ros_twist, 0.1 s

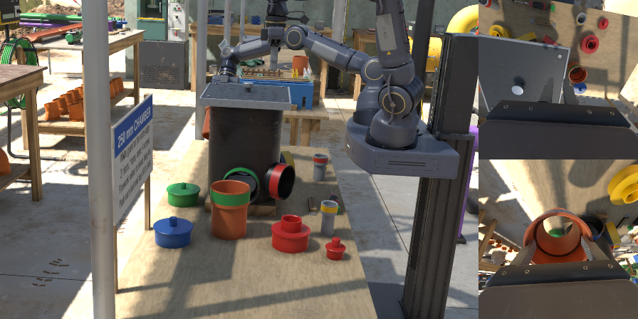R 638 -349 935, 10 58 -81, -99 11 -4, 92. L 446 115 1168, 0 1 -100, -4 100 1, 18. Base. Camera 467 1897 1420, 4 -95 -30, -100 -5 4

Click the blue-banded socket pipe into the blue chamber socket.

right_twist: {linear: {x: -0.067, y: 0.004, z: 0.112}, angular: {x: 0.47, y: -0.25, z: 0.16}}
right_gripper: {position: 0.094}
left_twist: {linear: {x: 0.000, y: 0.000, z: 0.000}, angular: {x: 0.00, y: 0.00, z: 0.00}}
left_gripper: {position: 0.018}
cmd_vel: {linear: {x: 0.000, y: 0.000}, angular: {z: 0.00}}
